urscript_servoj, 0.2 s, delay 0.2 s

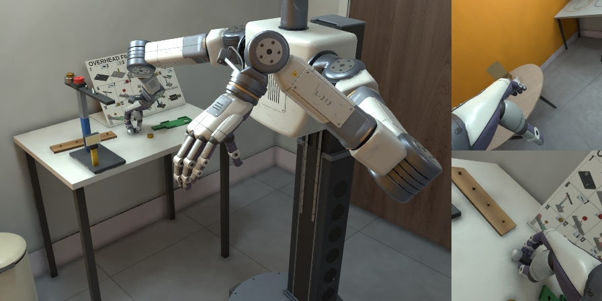R joints 77 45 136 76 140 44 91, 224 -784 18, 6 2 -100, 35 -94 0, 23, tips 15 27 124, 24 65 125, 7 65 126, -10 43 56, -22 41 51. L joints 69 64 -33 112 70 -99 35, 520 347 433, 0 0 -100, -100 0 0, 96, tips 15 12 123, 21 -106 124, 4 -106 125, -13 -107 122, -28 -104 102. Torso joints 712. Base. Camera 896 992 841, -48 -76 -45, -84 54 0
servoj([1.3458, 0.7896, 2.3716, 1.3252, 2.4518, 0.7638, 1.5888]) # right
rq_move(195) # right
set_thumb([0.015, 0.027, 0.124]) # right
set_index([0.024, 0.065, 0.125]) # right
set_middle([0.007, 0.065, 0.126]) # right
set_ring([-0.010, 0.043, 0.056]) # right
set_little([-0.022, 0.041, 0.051]) # right
servoj([1.1973, 1.1191, -0.5818, 1.9541, 1.2209, -1.7261, 0.6022]) # left
rq_move(0) # left
set_thumb([0.015, 0.012, 0.123]) # left
set_index([0.021, -0.106, 0.124]) # left
set_middle([0.004, -0.106, 0.125]) # left
set_ring([-0.013, -0.107, 0.122]) # left
set_little([-0.028, -0.104, 0.102]) # left
set_torso([0.712])
set_base([0.000, 0.000, 0.0000])

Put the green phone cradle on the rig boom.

servoj([1.4701, 0.7855, 2.2396, 1.4473, 2.3925, 0.8145, 1.6161]) # right
rq_move(69) # right
set_thumb([0.015, -0.001, 0.124]) # right
set_index([0.024, 0.094, 0.125]) # right
set_middle([0.006, 0.095, 0.125]) # right
set_ring([-0.010, 0.039, 0.064]) # right
set_little([-0.021, 0.038, 0.058]) # right
servoj([1.1981, 1.1188, -0.5818, 1.9552, 1.2210, -1.7271, 0.6032]) # left
set_base([0.000, 0.000, 0.0003])
